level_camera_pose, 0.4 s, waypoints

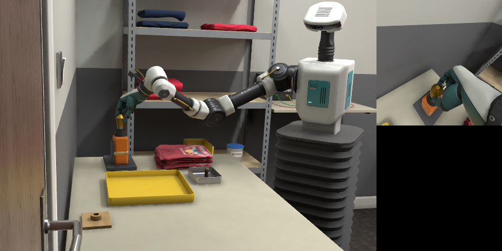R -256 339 1723, -31 91 -28, -67 0 74, 18, tips 14 23 124, 16 67 125, 6 44 63, -10 42 56, -22 41 51. Base. Camera 539, 1 20 98, 100 -4 0
R436585681469591472433500574018t500500500i500500500m500500500r500500500l500500500 B500500500

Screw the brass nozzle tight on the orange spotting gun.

R436585680456589486468500595003t503517496i501484495m500501499l501500500
